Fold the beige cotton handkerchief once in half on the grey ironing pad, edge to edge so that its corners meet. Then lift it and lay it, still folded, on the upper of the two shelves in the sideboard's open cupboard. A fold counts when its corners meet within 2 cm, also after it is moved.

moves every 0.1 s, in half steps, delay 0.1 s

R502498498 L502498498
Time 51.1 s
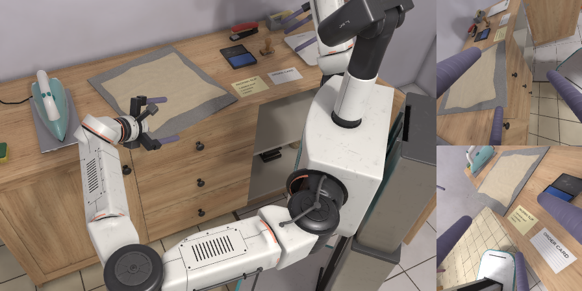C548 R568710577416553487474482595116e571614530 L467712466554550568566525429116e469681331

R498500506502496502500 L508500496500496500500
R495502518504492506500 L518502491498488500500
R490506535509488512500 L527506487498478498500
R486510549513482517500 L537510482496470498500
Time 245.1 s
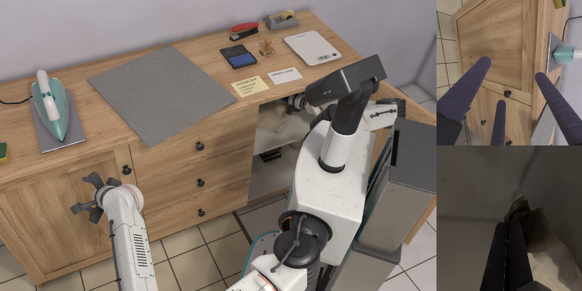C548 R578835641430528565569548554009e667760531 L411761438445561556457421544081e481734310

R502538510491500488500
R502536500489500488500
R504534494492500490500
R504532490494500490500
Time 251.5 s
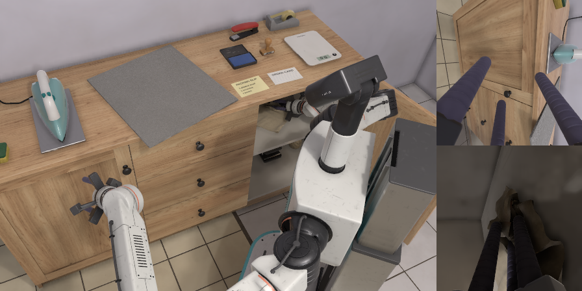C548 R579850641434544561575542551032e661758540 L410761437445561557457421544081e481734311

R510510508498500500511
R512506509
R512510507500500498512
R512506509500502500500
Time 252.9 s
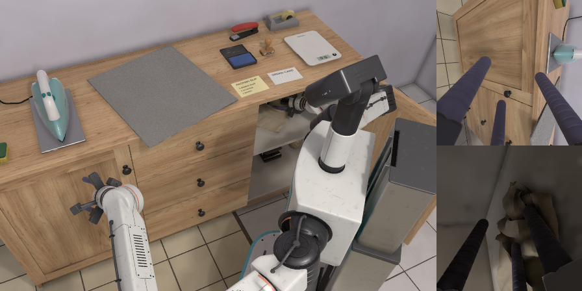C548 R582848646433542562574544551065e659756543 L411761437445561557457421544081e481734311

R504484500502500500500
R504470500504500504500
R502460498506502508500
R504454496506510510500
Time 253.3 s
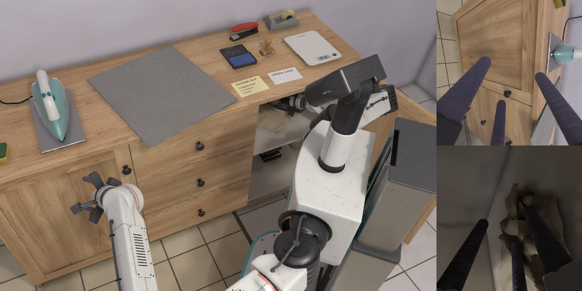C548 R582847646433541562574544551066e661755541 L411761438445561556457421544081e481734311

R508456500506518510500
R505468516512518501500
R500484534516514491500
R498492542515514487500
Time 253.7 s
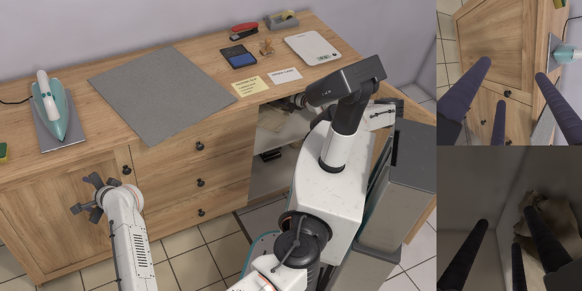C548 R583837647438533571577544546066e666763531 L411761437445561557457421544081e481734310

R500492540515514485500
R500490538513512485500
R500490538515514485500
R500492536513514485500
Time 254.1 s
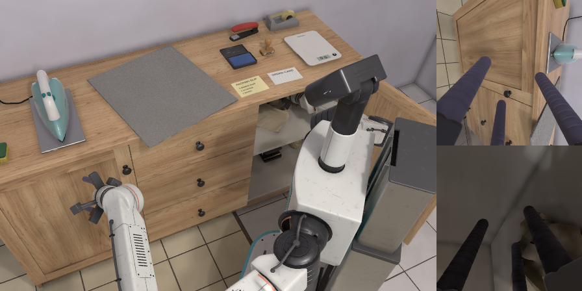C548 R583836656449531580585530542066e659781524 L411761438445561556457421544081e481734311

R499494528512510489500
R501492524510508492500e462534496
R503496520508508492500e468524499
R501492522508508492500e472518503
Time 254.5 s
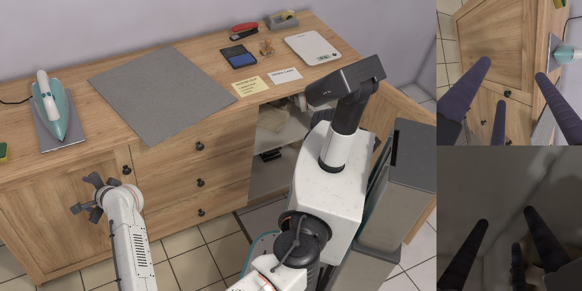C548 R583835663459528587591518537066e648794521 L411761438445561556457421544081e481734310

R499492522510508494500e472516507
R499492522510508492500e472514507
R501492516508506494500e476512505
R500494506504504498500e488506503
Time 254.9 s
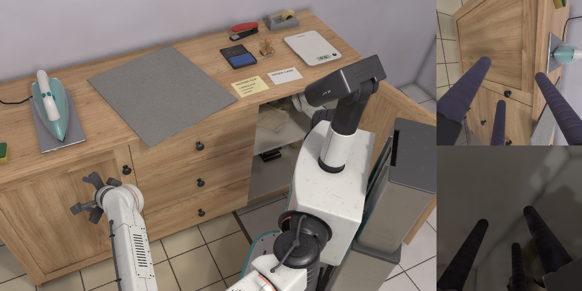C548 R583834669465525590594510533066e642797523 L411761438445561556457421544081e481734310

R502498500e496502500
Re498502500
hold
hold
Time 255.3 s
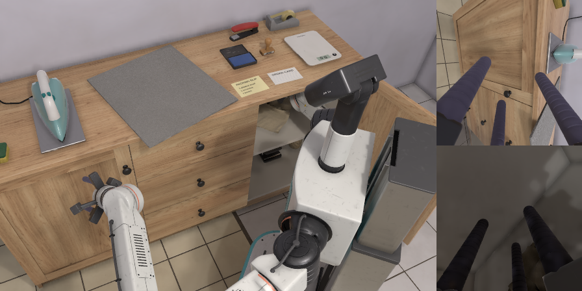C548 R583833670467524591595509531066e641798523 L411761438445561556457421544081e481734310

R506492502496500502523
R510488506494502504540
R512488509492502506500
R512492509490502506540
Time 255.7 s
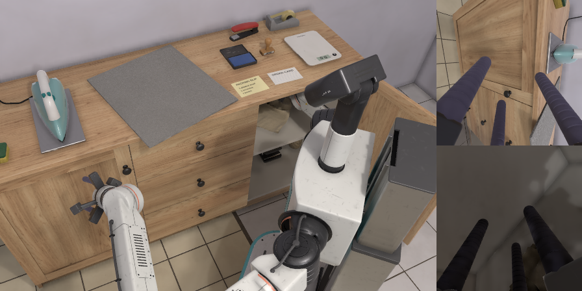C548 R584832670467525591595511531073e643796524 L411761438445561557457421544081e481734310

R512492509490502506515
R512492507492502504500
R508492506496502502500
hold
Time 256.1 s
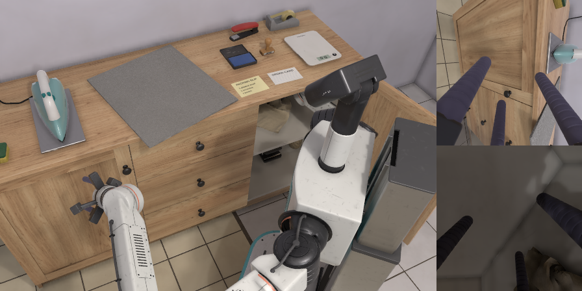C548 R587831673468530590594517528114e647789528 L411761438445561556457421544081e481735310

hold
R500496498500500500500
R498498498498500500491
R492506502494502498500
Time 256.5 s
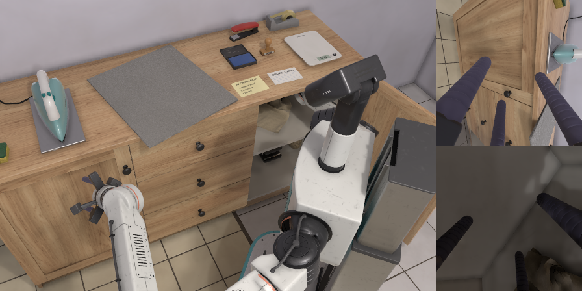C548 R587831673468531590594518527114e647789529 L411761438445561556457421544081e481735310

R486516509490506496485
R482524511488508495500
R482526511486506495497
R486528507486506497500
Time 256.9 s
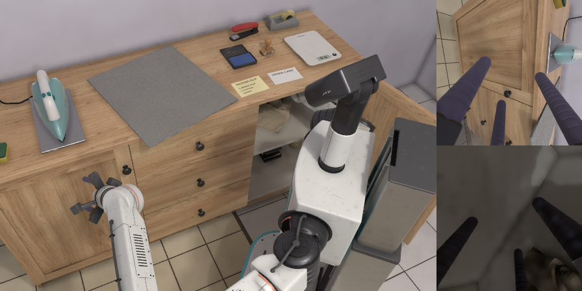C548 R583836675473539588596517522096e644787533 L410761438445561556457421544081e481735310

R488524505488504497500
R494522502492502496500
R498516502496502498500
R500512500
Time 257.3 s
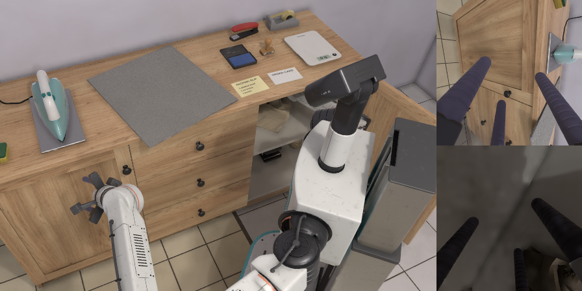C548 R582842677476546585597517518096e641785539 L411761438445561556457421544081e481734310

R500508498
R500506498
R500504498
hold
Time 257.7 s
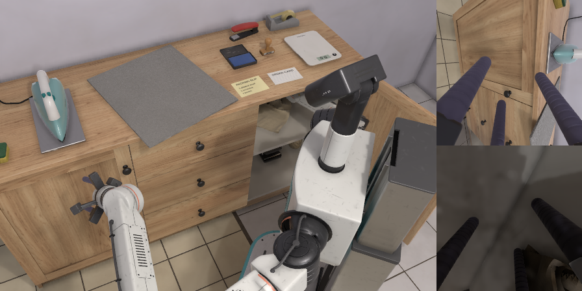C548 R581844677476546585597517518095e640786539 L411761437445561556457421544081e481734310

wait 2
R502502498
R506500500
R510500502
R512502503
R514502505
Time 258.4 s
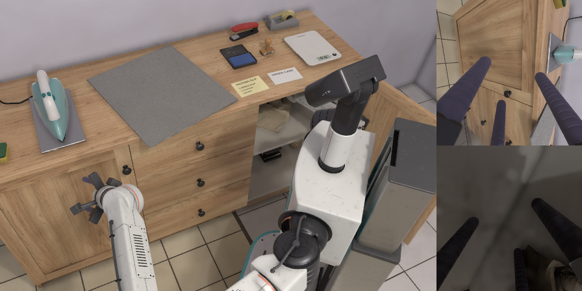C548 R582844677476546585597517518096e640785539 L410761437445561556457421544081e481735310

R516500503
R516500501
R514502499
R512502495
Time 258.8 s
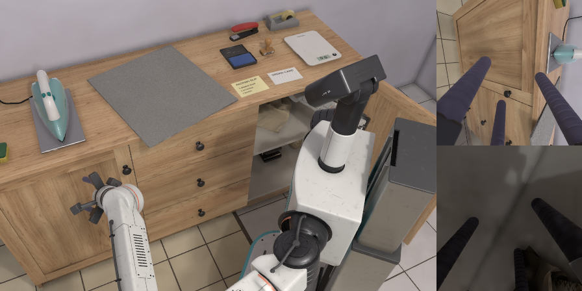C548 R585844678476546585597517518096e641784539 L411761438445561557457421544081e481735310

R512502493
R510502494
hold
hold
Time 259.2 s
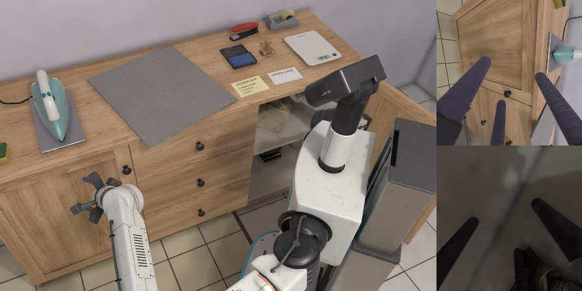C548 R586844677476546585597517518095e642784539 L411761438445561557457421544081e481734310

hold
R510500502
R514500503
R518500507
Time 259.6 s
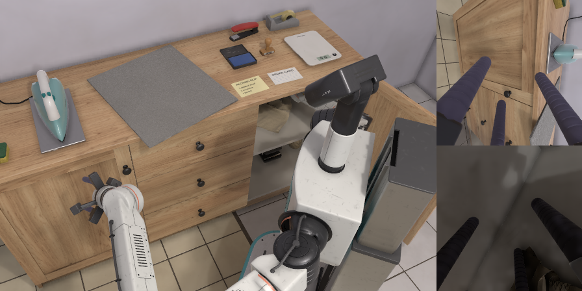C548 R587844678476546585597517518096e642784539 L411761438445561556457421544081e481735310

R522500509502500500500
R525500511
R525500511502500500500
R523500511
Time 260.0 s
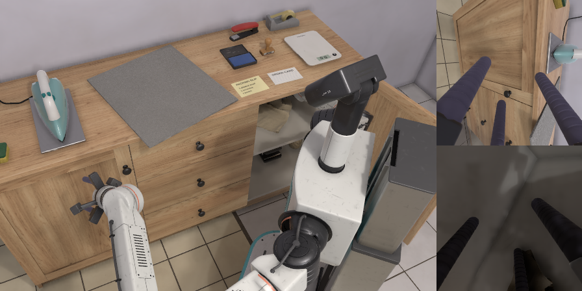C548 R592844680476546586597518518096e643782540 L411761437445561557457421544081e481735310

R520498509502500498500
R512494503504500498500
R506488500504500500500
R504478498506502506500
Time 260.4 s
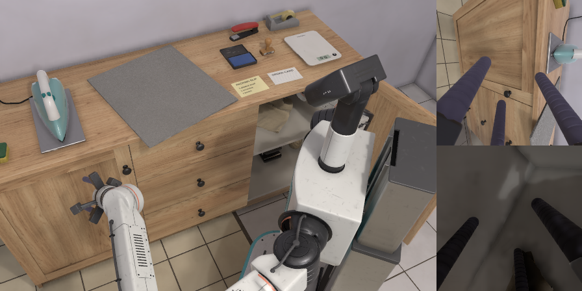C548 R594844681476544586597517519096e643781541 L411761438445561556457421544081e481735310

R504468496508502510500
R500464490509498512500
R491462482509492512506
R479476469505488514500
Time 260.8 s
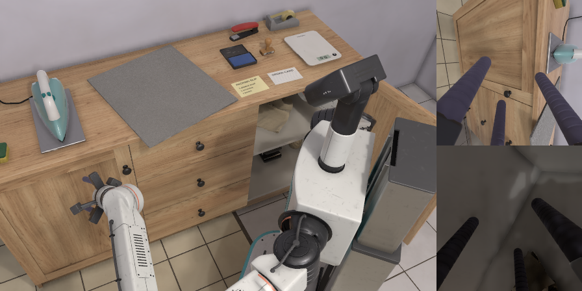C548 R594837680472538588595523520096e645783537 L411761438445561556457421544081e481734310

R470490459501484516512
R466494453497482516500
R466494451495480516506
R466496451497480516500
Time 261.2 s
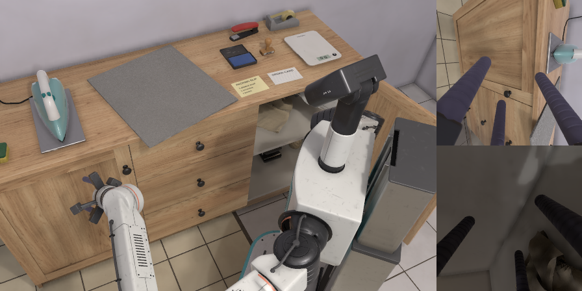C548 R587835671458534584589534531112e652780533 L411761438445561556457421544081e481735310

R468496453497482516500
R466496453495482516500
R470494455495482514500
R481494473498488510500
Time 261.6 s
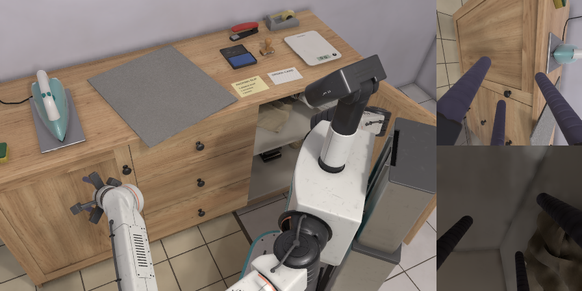C548 R581835662444531577580544540114e657774533 L411761438445561556457421544081e481735310

R496498490
hold
hold
R500496498
hold
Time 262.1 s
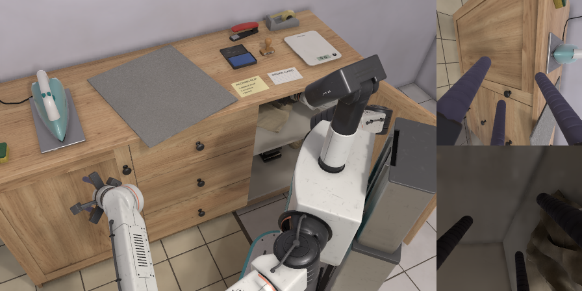C548 R578835659439529574576548544114e658772534 L411761438445561556457421544081e481735310

R492500492498498498470
R477506477498494496500
R464510464496490496460
R456514456494488494468
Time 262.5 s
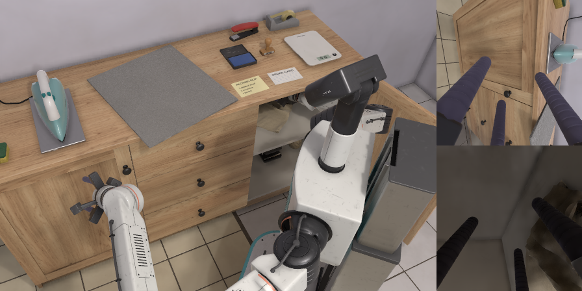C548 R576835656438531572576547545097e658772534 L411761438445561556457421544081e481735310

R452514454494486494486
R454514456494488494500
R464516464494490494500
R477518475496492494500
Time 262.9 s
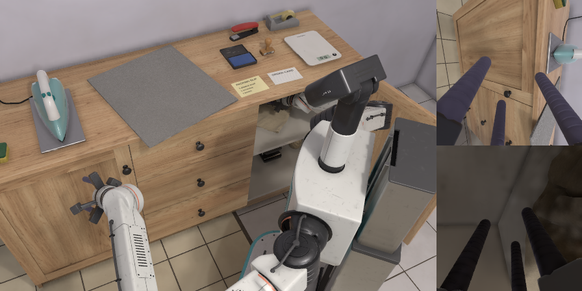C548 R565840646433537564573546550059e659769536 L411761438445561556457421544081e481735310

R487520487496496494500
R496524494496498496500
R498522498
R500520498
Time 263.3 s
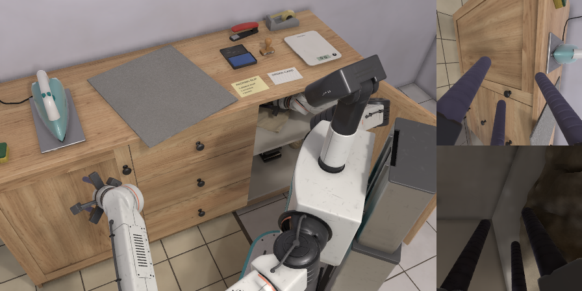C548 R562845644432542561573545551059e657767538 L411761438445561556457421544081e481735310

R502516498500500498500
R502512500
R502508500500500500500
R502506498
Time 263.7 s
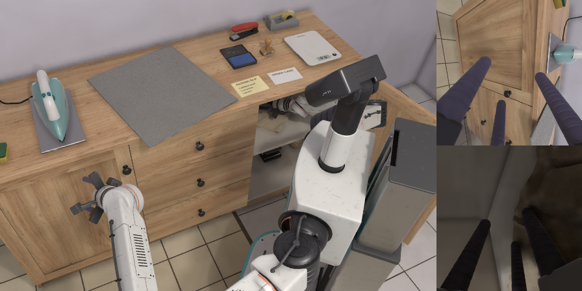C548 R562849644432542561573545551059e655769539 L411761437445561557457421544081e481734310

R502506498498500500505
hold
hold
hold
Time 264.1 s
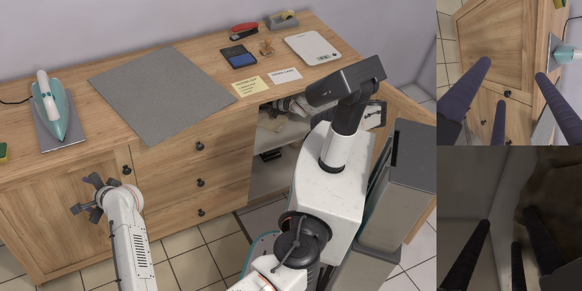C548 R562849644432542561573545551063e655770539 L411761437445561557457421544081e481734310

R504508500498502500511
R506506504
R510508506498500500511
R510506508
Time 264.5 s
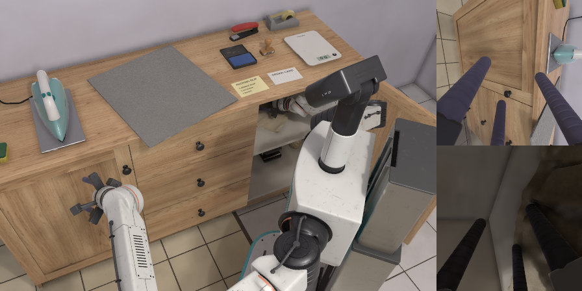C548 R562848644432541561573545551078e655770539 L410761437445561557457421544081e481735310

R510508508496502498511
R510506510
R512508507498500498512
R512506509
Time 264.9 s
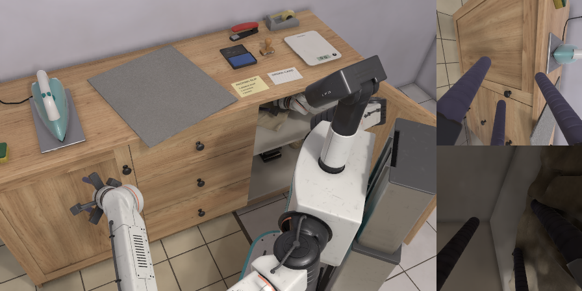C548 R563847646432541561573545551098e654768540 L410761437445561557457421544081e481735311

R510508508498500498506
R510506508
R508506506
R508506504498502500500
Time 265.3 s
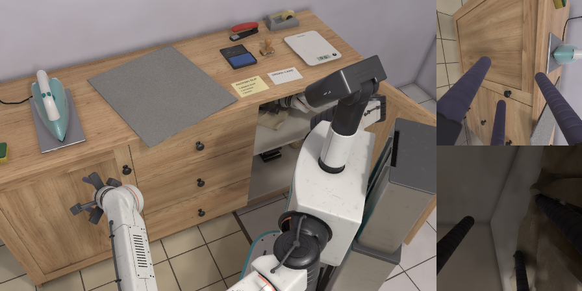C548 R564846648432541560573545551109e654766542 L410761437445561557457421544081e481735311

hold
hold
hold
R504500498
R504490496500500500500
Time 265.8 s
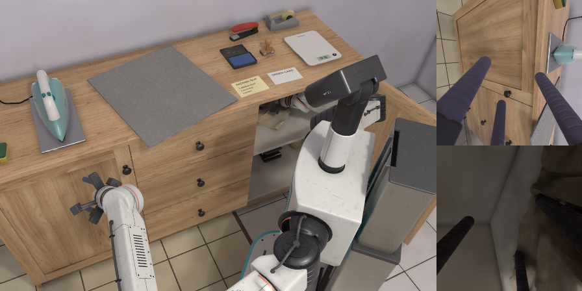C548 R564846649432541561573545551109e654766542 L411761437445561557457421544081e481735310

R502480496502500504500
R500470496504500506500
R500466496504500506500
R506464500504500506503
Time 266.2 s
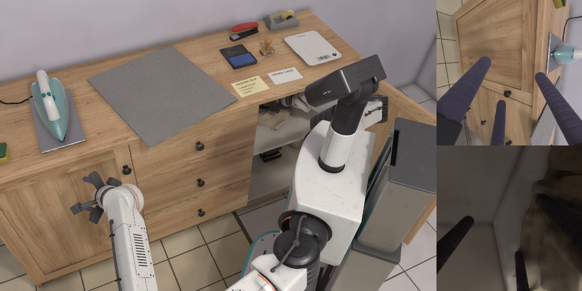C548 R565843648432540561573546551110e656766541 L411761438445561556457421544081e481735311

R519474511506504506503
R535484526506506506504
R546486534504508506500
R546484534504508506500
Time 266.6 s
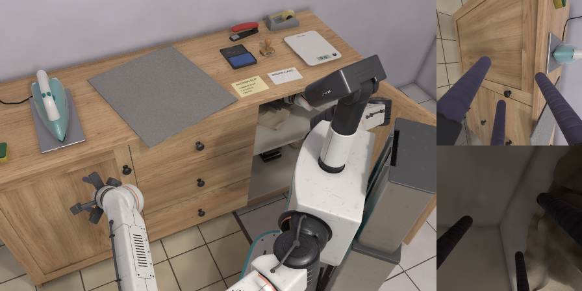C548 R569837651432534564572547552114e658766538 L411761437445561556457421544081e481734310

R541488528504506506500
R533490523504506504500
R517492513
hold
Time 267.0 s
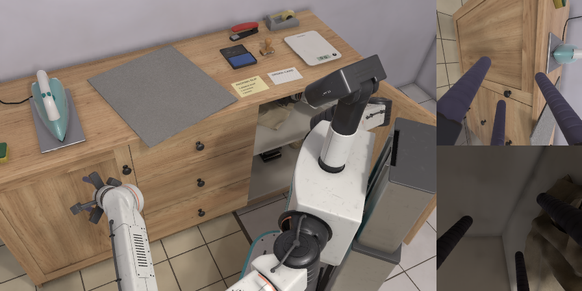C548 R578835658434530569573548549114e658767538 L411761438445561556457421544081e481734310

hold
hold
R500504504502498500472
R498512510502496500464
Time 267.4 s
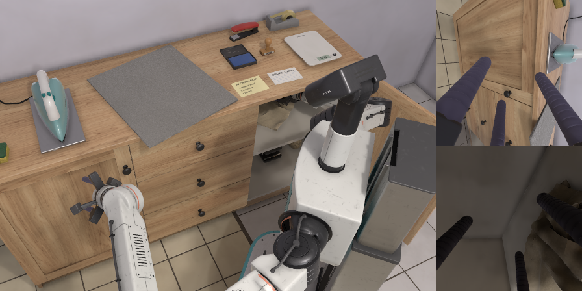C548 R578835658434529569573548549114e658767538 L411761438445561556457421544081e481734310

R497516514500496500500
R499516512
R498516508500498498500
R500520506498498496500
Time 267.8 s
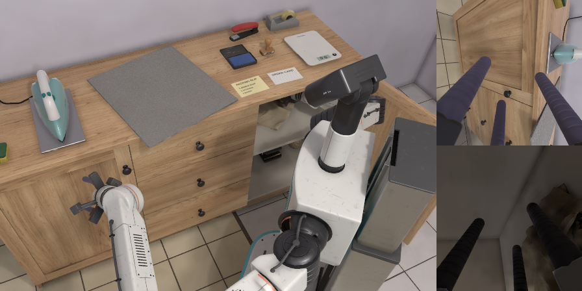C548 R577839661432529568572547551078e654768542 L411761438445561556457421544081e481734310

R500522502496498496500
R500522500496500496500
R502520500
R500516498498500498500
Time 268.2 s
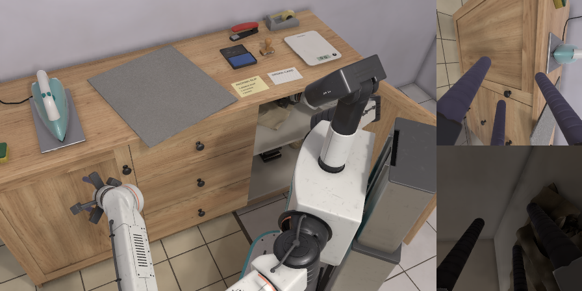C548 R577845662433533566572547551078e650768544 L411761438445561556457421544081e481734310

R500514498
R500508500
R500506498
R502508498500500498504
